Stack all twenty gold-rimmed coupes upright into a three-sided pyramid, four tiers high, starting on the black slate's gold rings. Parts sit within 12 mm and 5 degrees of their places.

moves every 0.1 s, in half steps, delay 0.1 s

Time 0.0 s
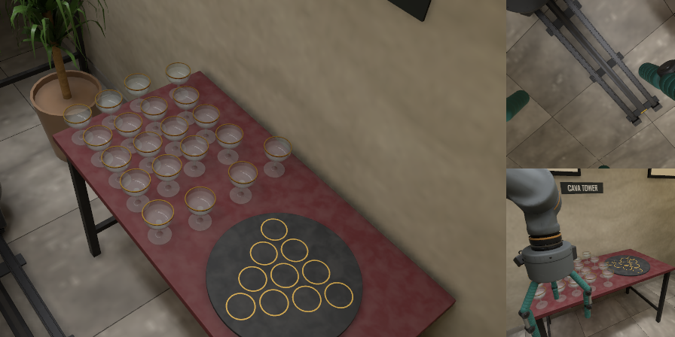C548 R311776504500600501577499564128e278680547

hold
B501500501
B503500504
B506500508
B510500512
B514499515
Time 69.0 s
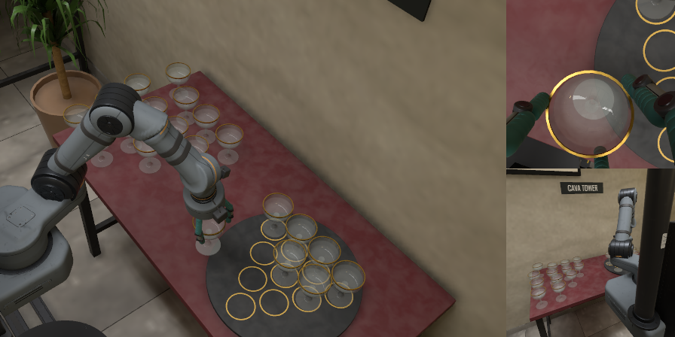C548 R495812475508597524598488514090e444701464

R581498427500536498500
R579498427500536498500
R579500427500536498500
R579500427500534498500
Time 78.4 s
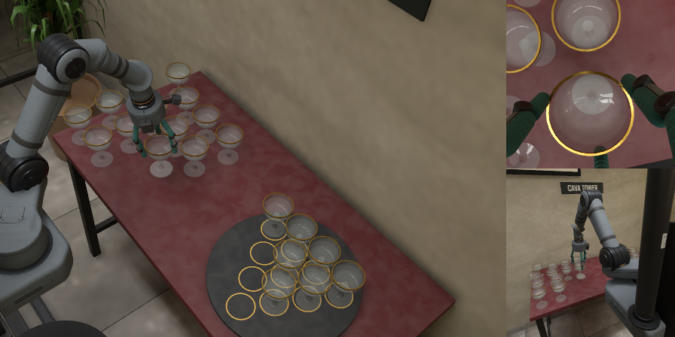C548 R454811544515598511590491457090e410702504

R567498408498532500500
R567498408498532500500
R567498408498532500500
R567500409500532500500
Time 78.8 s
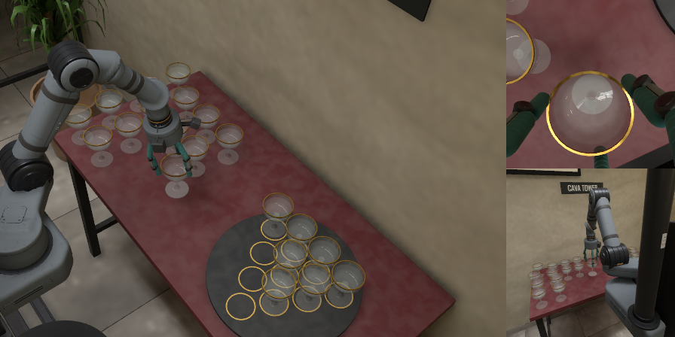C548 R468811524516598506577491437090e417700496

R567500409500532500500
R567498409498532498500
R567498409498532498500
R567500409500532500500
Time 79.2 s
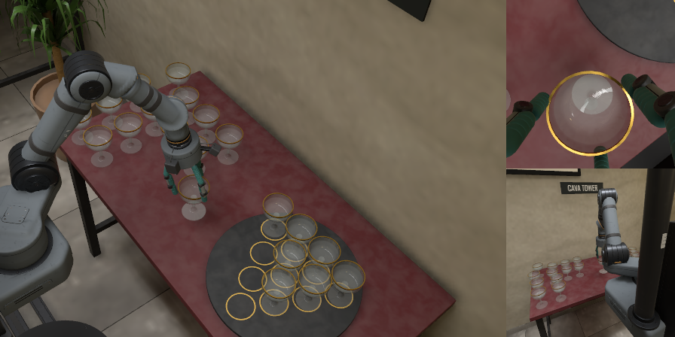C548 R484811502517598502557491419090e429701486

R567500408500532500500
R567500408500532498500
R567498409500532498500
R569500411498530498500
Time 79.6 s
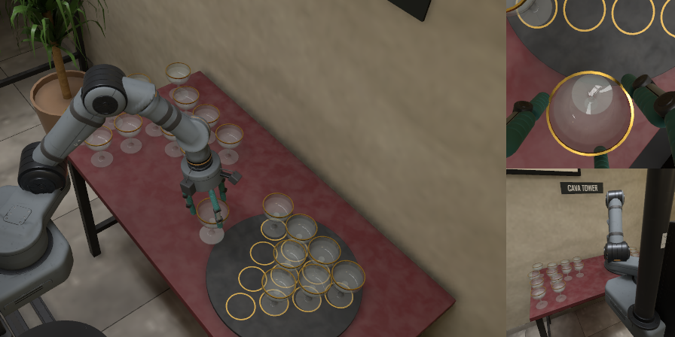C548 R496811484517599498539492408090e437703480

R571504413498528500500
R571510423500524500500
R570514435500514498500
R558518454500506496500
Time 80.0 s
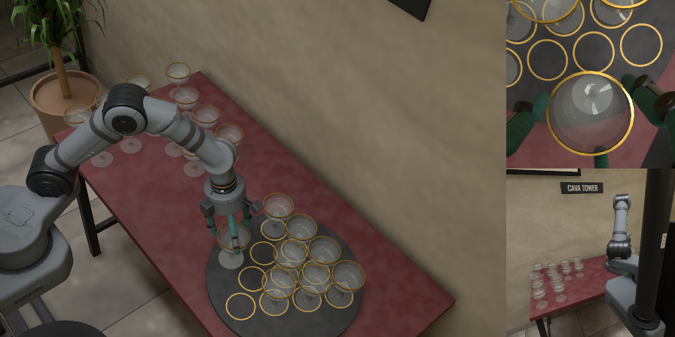C548 R511812466515599494519491402090e450708471

R545518474
R528512489500500498500
R512504498
hold
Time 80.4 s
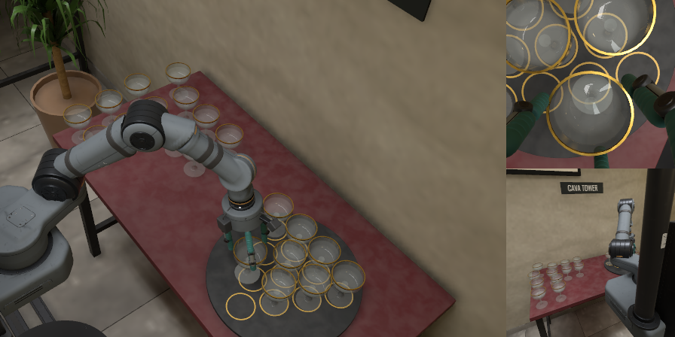C548 R521816458516599494516491402090e459713466

hold
hold
R506512498500502500500
R512522496
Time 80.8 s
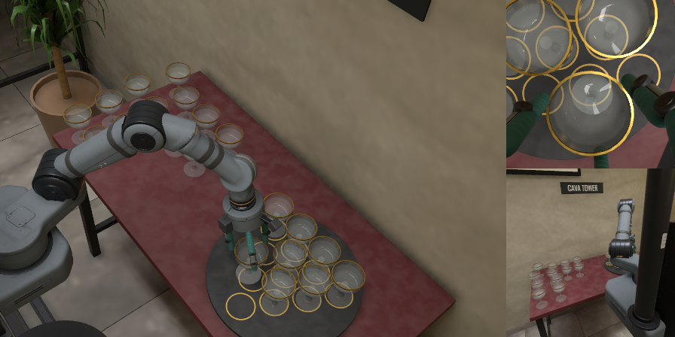C548 R521816458516598494516491402090e459713466

R514526495500502500500
R508520498
R502514500
R500508500500500498500
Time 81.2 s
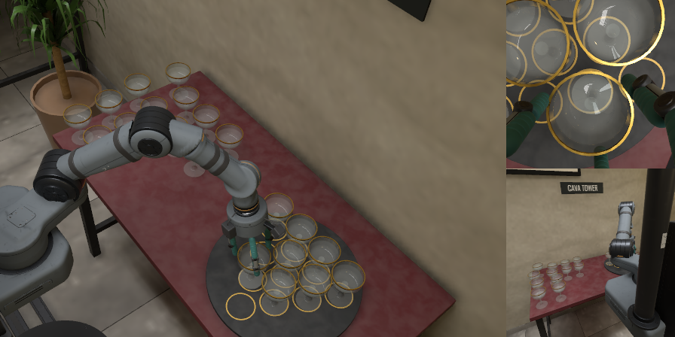C548 R524821457516598494514491401090e463717465

R500506500
hold
hold
R500502500500500500510
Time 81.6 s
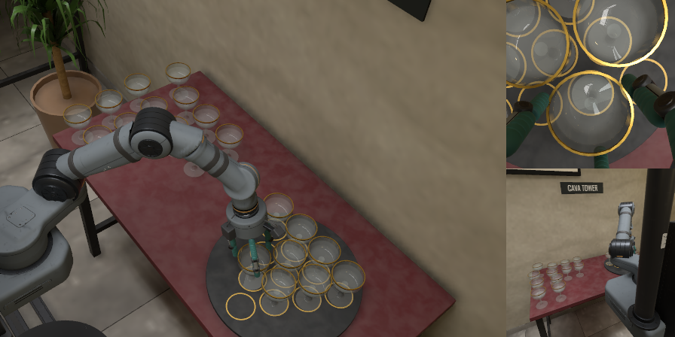C548 R524822457517598494514491401090e463717466

R500502500500500500508
hold
hold
R498486502
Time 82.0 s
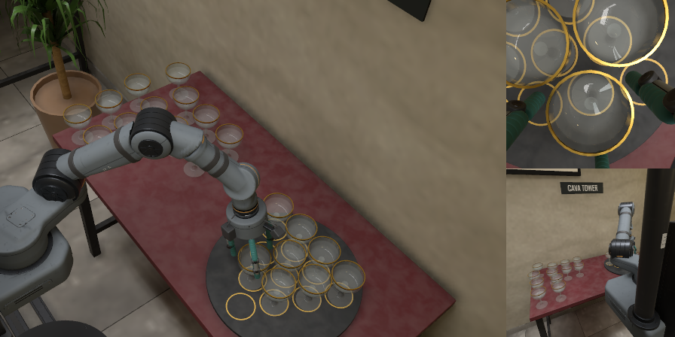C548 R524822457517598494514491401100e463717466

R494464502
R482444511
R467430521
R449434538500494502500
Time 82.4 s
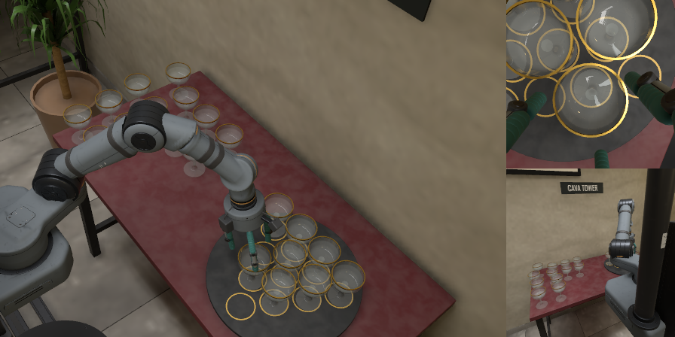C548 R520811460517598494514491401098e456711467

R432454555500484502500
R420478565500476502500
R415492571500470502500
R415500573500466502500
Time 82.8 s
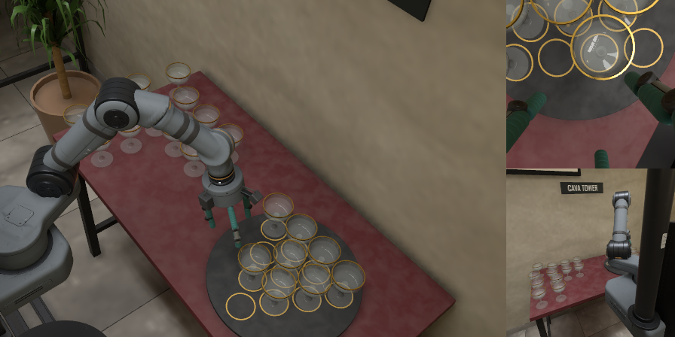C548 R504805473518598497531491405098e441702474

R417504573500464502500
R417506571498464502500
R417506571498464502500
R415506571500464502500
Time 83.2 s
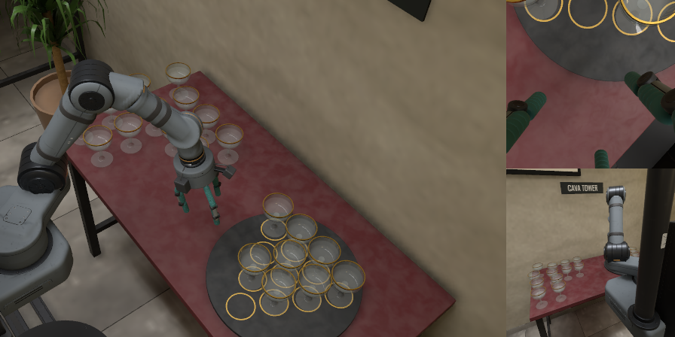C548 R489806487518598500552490415098e430699479

R417506571502464502500
R417506571500464502500
R417506571500464502500
R417506573500464502500
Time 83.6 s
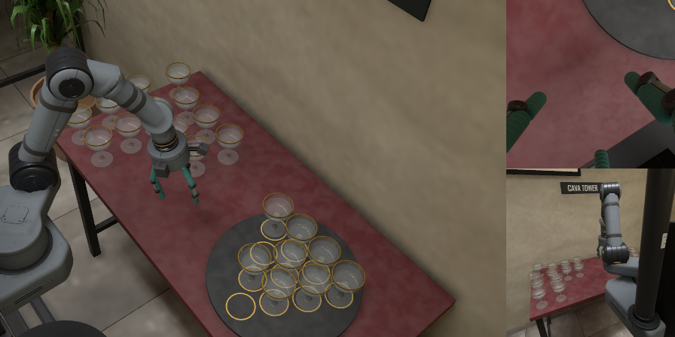C548 R468807505517598506575491435098e415695486

R415504571500464502500
R415504571500464502500
R417506571500464502500
R417506573502464502500
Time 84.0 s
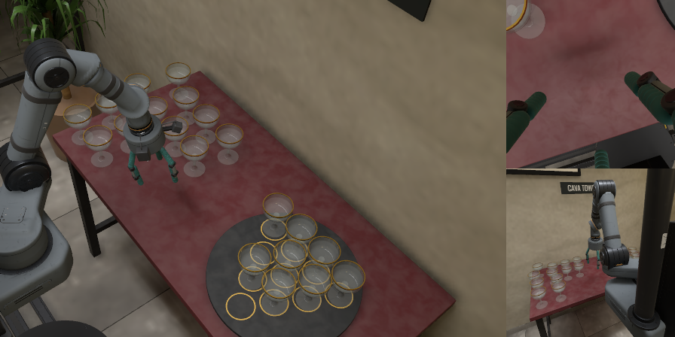C548 R450808520515598509590491458098e405695491

R417506573502464502500
R415506571500464500500
R415506571500466500500
R417506571502464502500
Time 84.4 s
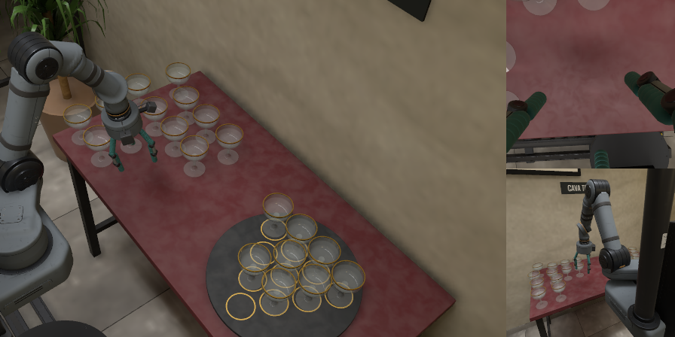C548 R435810534512599512598491480098e398695495

R417504571502464502500
R417504571500466502500
R415506571500470502500
R420506569502476500500
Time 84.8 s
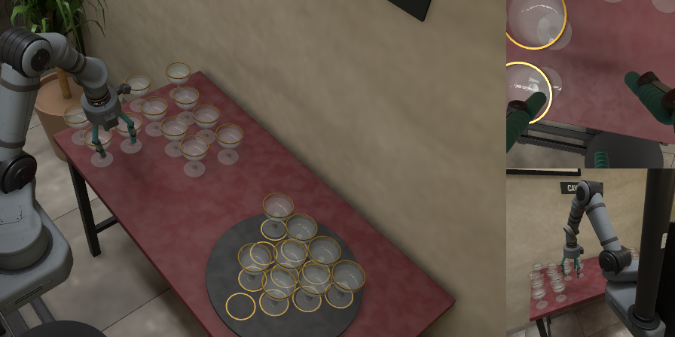C548 R414811552507599514599491508098e389697504

R428504561502486500500
R442504548502494502500
R457502536
R477502523
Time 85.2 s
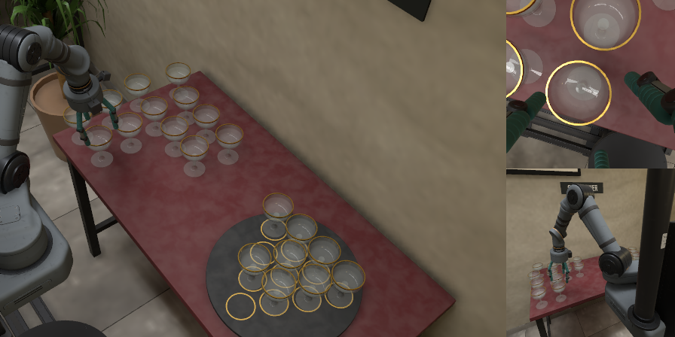C548 R403812562506599515599491515098e383700509

R490500510
hold
hold
hold
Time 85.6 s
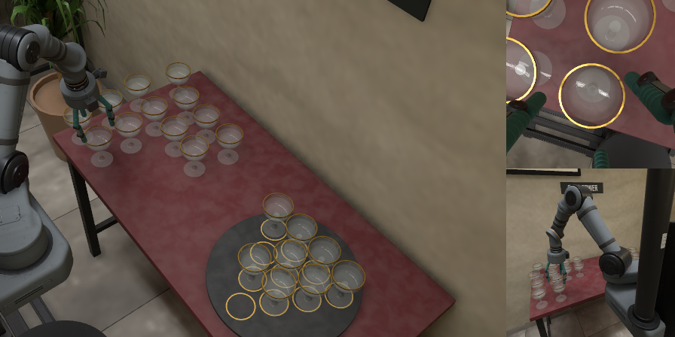C548 R400812564506599516599492515098e382701511

R504526502500500500504
R506548506
R506554508
R504546506
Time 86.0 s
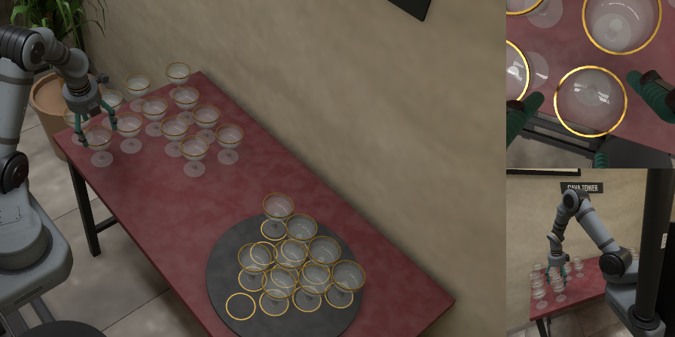C548 R401820565506599515599492515102e384705515

R502534504
R500522502
R500510502
hold
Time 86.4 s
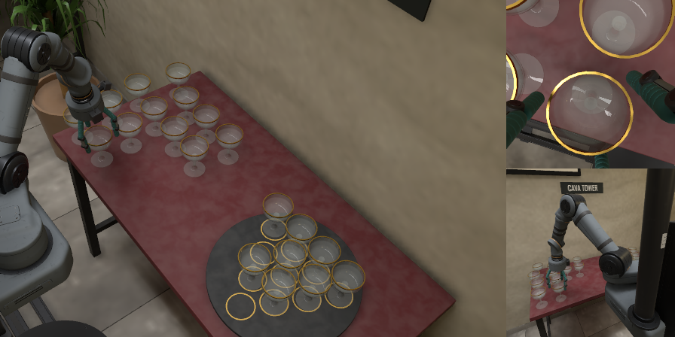C548 R402825566506599516599492515102e385707518

hold
R500500500500500500475
hold
hold
hold
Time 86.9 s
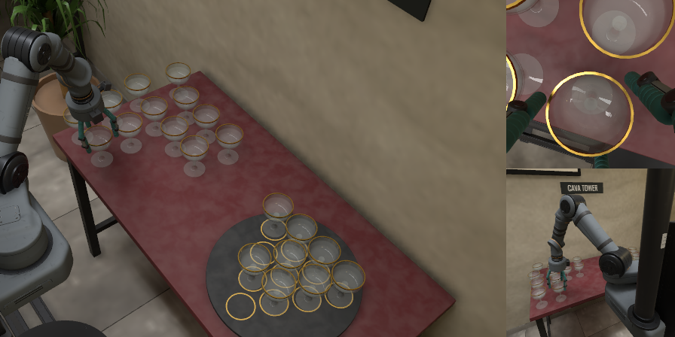C548 R402825566506599516599492515092e385708519

hold
hold
hold
hold
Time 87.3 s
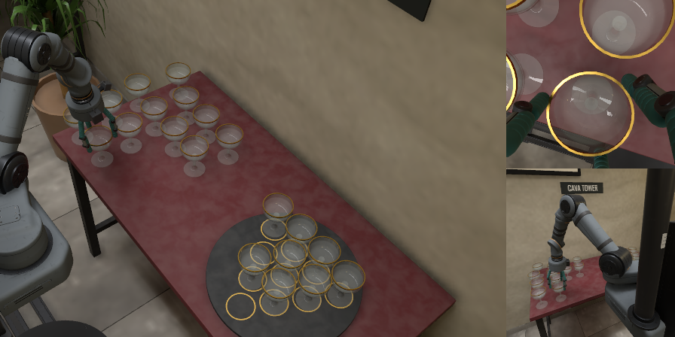C548 R402825566506599516599492515090e385708519

R500496500
R500474500
R506452496
R529442481
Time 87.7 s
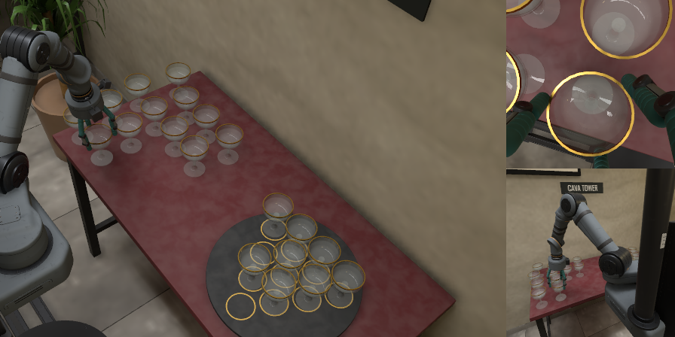C548 R402822566506599516599492515090e384706518

R555444462500502500500
R578460445500506500500
R588480437500508500500
R592494437500512500500
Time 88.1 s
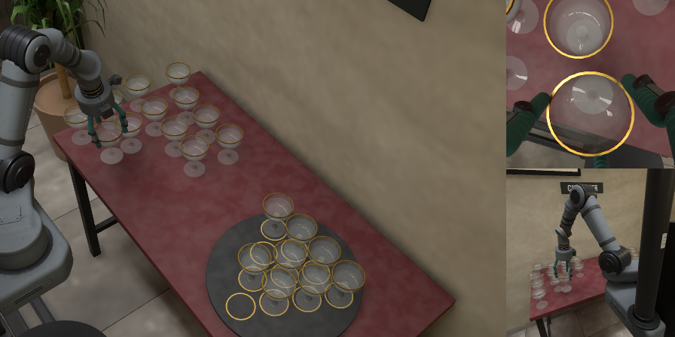C548 R417811555507598517599491512090e391698506

R594498437498514500500
R594498435498514500500
R592498435498514500500
R592500433498514500500e545502474
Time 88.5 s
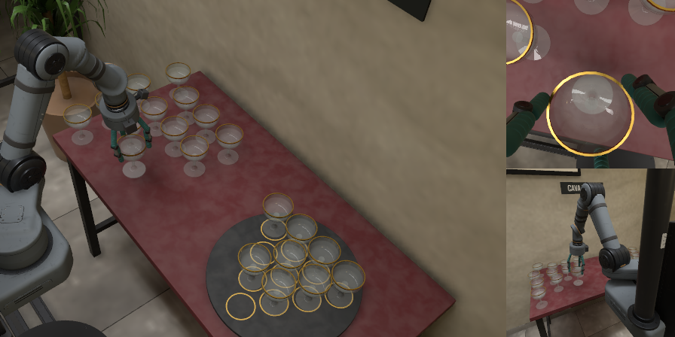C548 R436811541508599515600492501090e402697499

R592500435500514498500e547504476
R592500435500514498500
R592500435498514498500
R592500435500514500500
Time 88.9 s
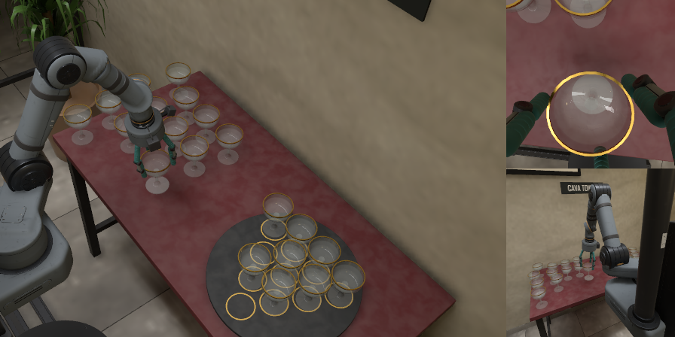C548 R456811526510599514599492491090e414697494

R592498435500514500500
R592498435500514498500
R592500435500514498500
R592500437500514498500
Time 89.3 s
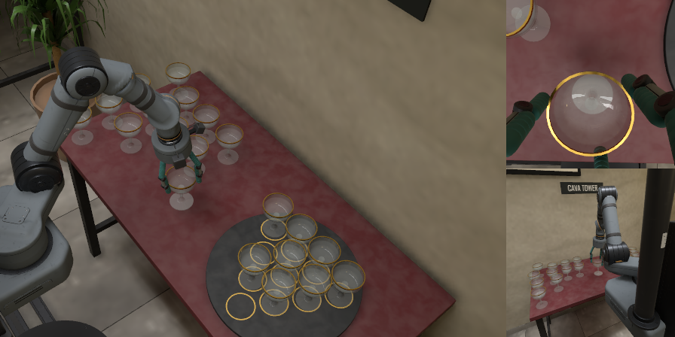C548 R476811512511598513598492481090e427699487

R592498435500514500500
R592498435500514498500
R592500435500514498500
R592500437500512498500
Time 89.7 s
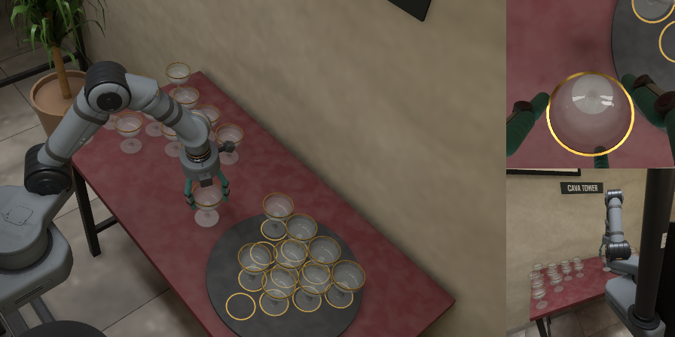C548 R495811497512599512595492471090e441703480

R592500437500512498500
R594502441500514498500
R596506446500512498500
R591512459500508498500
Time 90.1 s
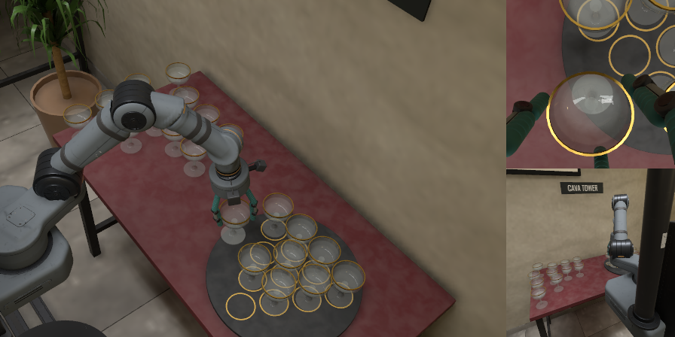C548 R515812484513599510592492463090e456709473

R581518473
R562518488
R542516500
R520508505
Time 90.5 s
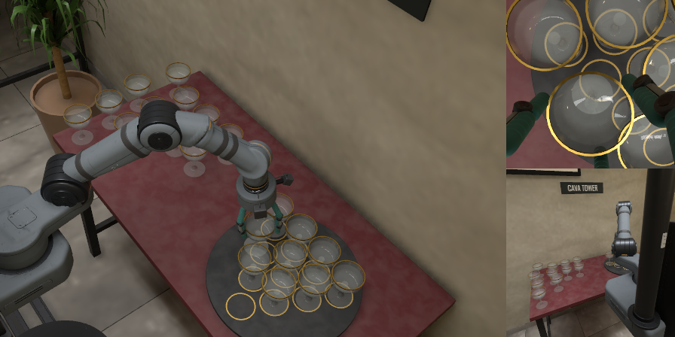C548 R529815480513599510592492461090e466716470

hold
hold
hold
R508510498
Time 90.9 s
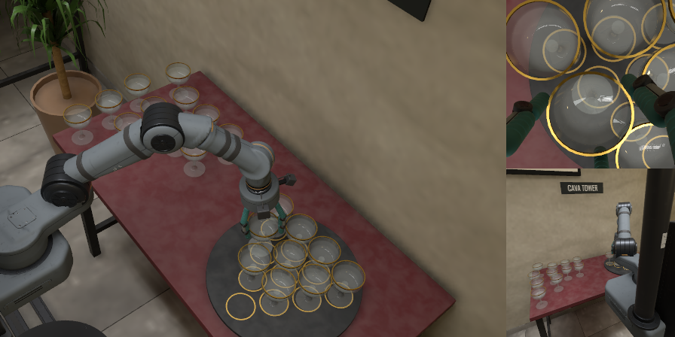C548 R530816481514598510592491461090e467717470

R516522495502498502500
R516524495
R510520498502498500500
R502512498
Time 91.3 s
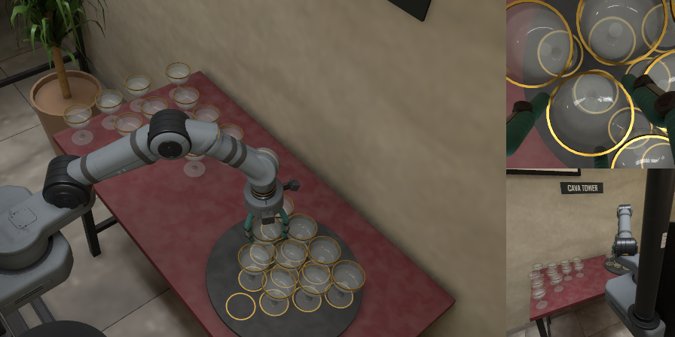C548 R533821480513598512592493462090e471721468

R498508500
R500504500
hold
hold
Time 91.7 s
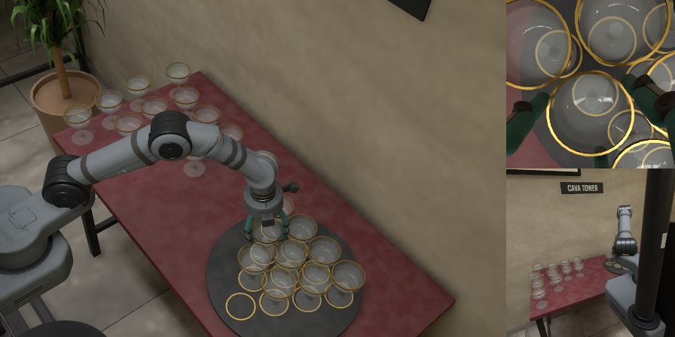C548 R533822480513598512592492462090e471722468

hold
R500502500500500500510
R500502500500500500508
R500500500
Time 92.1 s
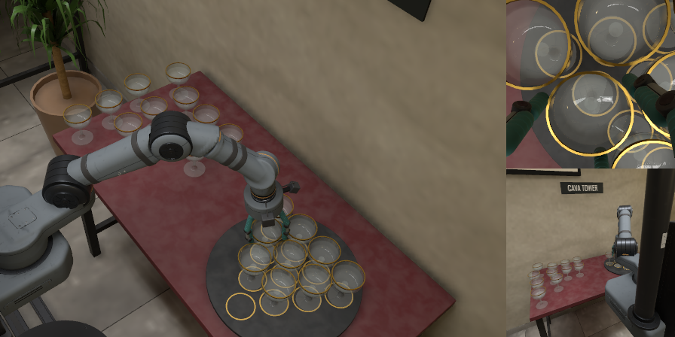C548 R533822480513598512592492462098e472722468

hold
R498488498
R496466496
R486444501
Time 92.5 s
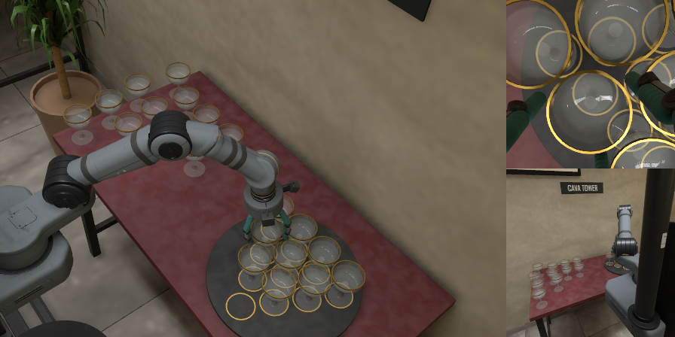C548 R533820480513598512592492463098e471721468

R472430513
R457436536502500498500
R444458560504500496500
R435482578504500494500
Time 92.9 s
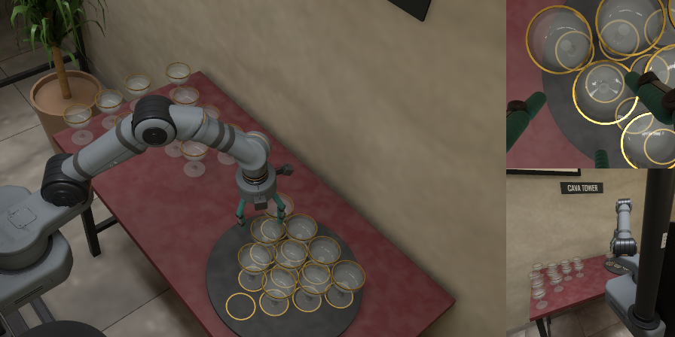C548 R526807485515598513592491462098e463712470

R435498584504498494500
R435508586506498494500
R435512584506500494500
R435510584506500494500
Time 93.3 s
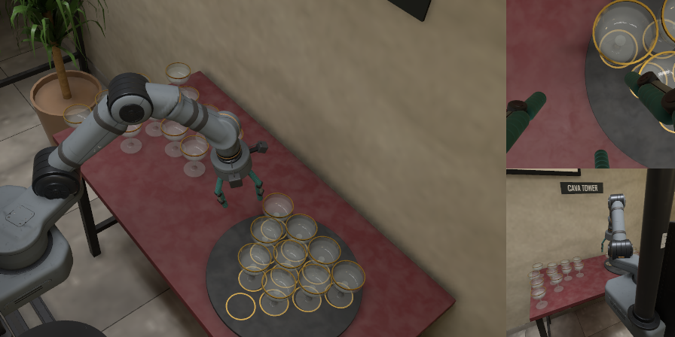C548 R512807503520596517592487462098e449706479

R435510586506500494500
R435510586506498492500
R435510584506498492500
R435510584506500494500
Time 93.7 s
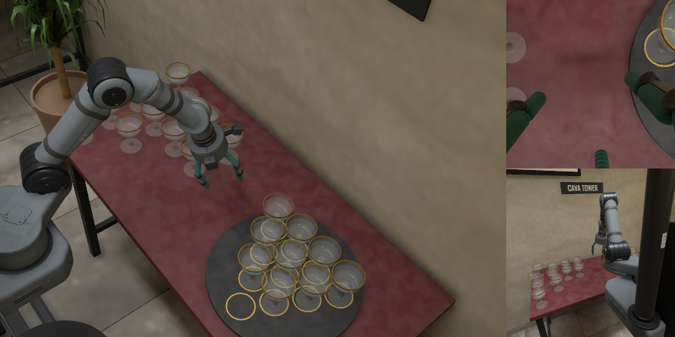C548 R497809524527594521591483462098e434704491

R437512584506500494500
R437512584506498492500
R435510584506498492500
R439510580506498494500
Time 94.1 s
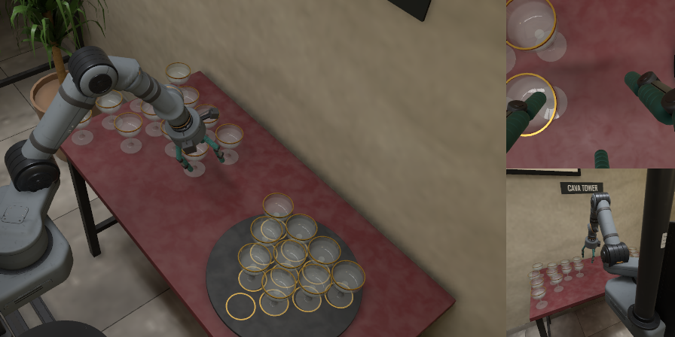C548 R485812540531592525590480462098e426704498

R447508572
R456508558502500498500
R467504541
R481502523
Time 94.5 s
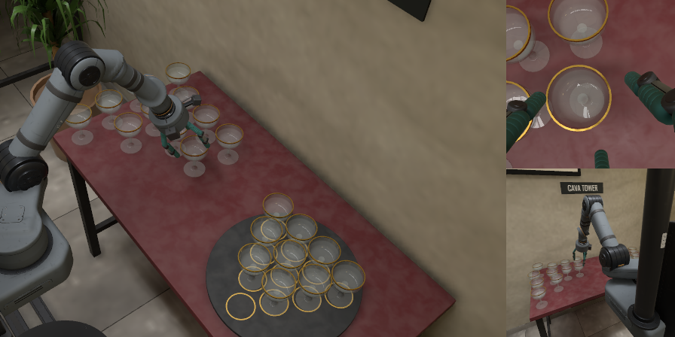C548 R474814554534590527590478462098e417707506

R494500508
hold
hold
hold
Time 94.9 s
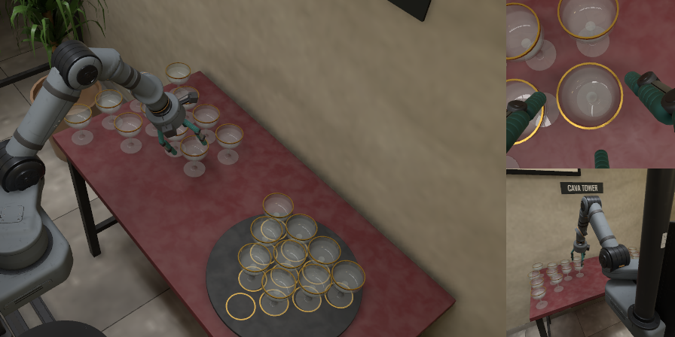C548 R473814556534590527590478461098e415708508

R508524508500500500504
R517548513
R519554515
R517542513
